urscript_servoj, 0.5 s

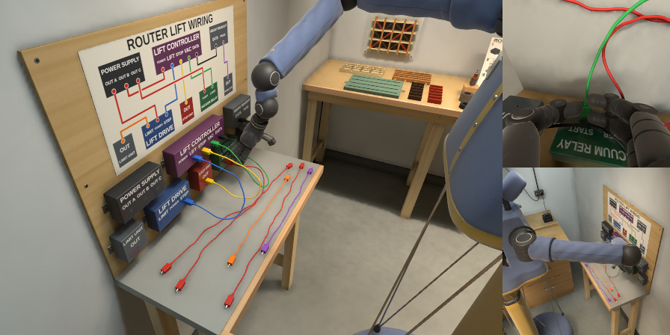R joints 90 39 -120 108 -57 -34 65, 785 -240 91, 41 -11 -90, 2 99 -11, 6, tips 0 -17 159, 15 9 160, -15 14 162. Torso joints 869. Base. Camera 335 681 768, 33 -74 -58, -91 -40 0
servoj([1.5668, 0.6722, -2.0894, 1.8772, -1.0006, -0.5976, 1.1390])
rq_move(245)
set_thumb([0.000, -0.017, 0.159])
set_index([0.015, 0.009, 0.160])
set_middle([-0.015, 0.014, 0.162])
set_torso([0.869])
set_base([0.000, 0.000, 0.0000])

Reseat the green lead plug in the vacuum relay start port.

servoj([1.5762, 0.6633, -2.0935, 1.8442, -0.9872, -0.5727, 1.1170])
rq_move(255)
set_thumb([0.000, 0.009, 0.140])
set_index([0.015, -0.012, 0.147])
set_middle([-0.015, -0.011, 0.146])
set_torso([0.867])
set_base([0.000, 0.000, 0.0003])
